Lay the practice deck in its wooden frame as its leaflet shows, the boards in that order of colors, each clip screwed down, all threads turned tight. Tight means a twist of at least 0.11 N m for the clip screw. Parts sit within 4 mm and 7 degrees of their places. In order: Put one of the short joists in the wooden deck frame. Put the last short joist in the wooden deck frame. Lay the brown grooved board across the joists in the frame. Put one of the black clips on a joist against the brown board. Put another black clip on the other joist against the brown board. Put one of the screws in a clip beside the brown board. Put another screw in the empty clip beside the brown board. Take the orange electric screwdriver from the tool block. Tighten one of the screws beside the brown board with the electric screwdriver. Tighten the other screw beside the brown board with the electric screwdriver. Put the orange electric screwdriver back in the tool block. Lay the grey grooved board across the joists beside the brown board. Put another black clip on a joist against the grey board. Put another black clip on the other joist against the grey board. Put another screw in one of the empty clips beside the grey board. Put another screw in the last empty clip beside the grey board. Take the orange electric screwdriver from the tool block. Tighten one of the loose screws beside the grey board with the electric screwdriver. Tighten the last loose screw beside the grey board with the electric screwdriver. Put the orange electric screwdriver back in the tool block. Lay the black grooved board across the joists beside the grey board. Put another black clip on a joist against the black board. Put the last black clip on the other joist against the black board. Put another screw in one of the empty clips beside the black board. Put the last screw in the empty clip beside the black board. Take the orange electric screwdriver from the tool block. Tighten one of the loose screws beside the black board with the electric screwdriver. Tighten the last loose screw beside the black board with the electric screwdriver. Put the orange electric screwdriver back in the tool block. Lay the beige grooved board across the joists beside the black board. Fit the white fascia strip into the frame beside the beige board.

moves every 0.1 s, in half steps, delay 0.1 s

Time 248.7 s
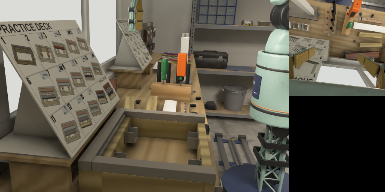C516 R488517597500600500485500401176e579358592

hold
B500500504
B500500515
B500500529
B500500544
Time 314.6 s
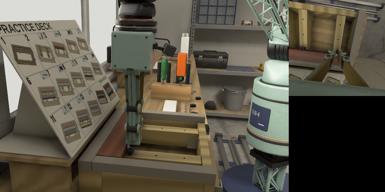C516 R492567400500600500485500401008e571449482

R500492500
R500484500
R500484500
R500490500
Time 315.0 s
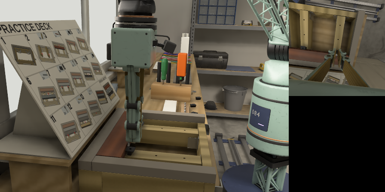C516 R492564401500600500485500401008e571448482

R500496500
hold
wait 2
R500502500
R500506500
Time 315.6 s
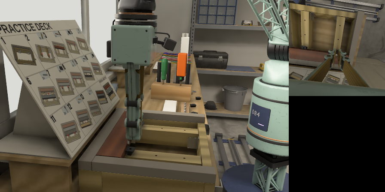C516 R492564401500600500485500401008e571448482

R500510500
R500512500
R500512500
R500512500
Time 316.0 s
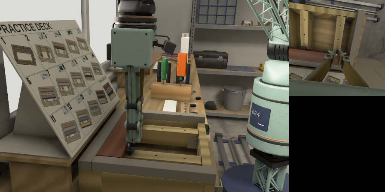C516 R492566401500600500485500401008e571449482

R500508500
R500506500
hold
hold
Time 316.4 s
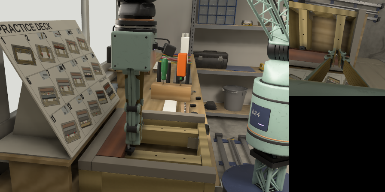C516 R492567401500600500485500401008e571449482

R502502500
R500498500
R500492500
R500484500
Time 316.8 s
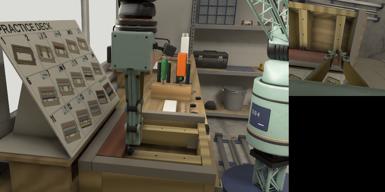C516 R492566401500600500485500401008e571449482

R500484500
R500490500
R500496500
hold
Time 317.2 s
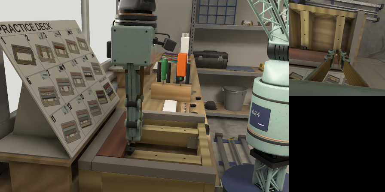C516 R492564401500600500485500401008e571448482

hold
hold
R500502500
R500506500
R500510500
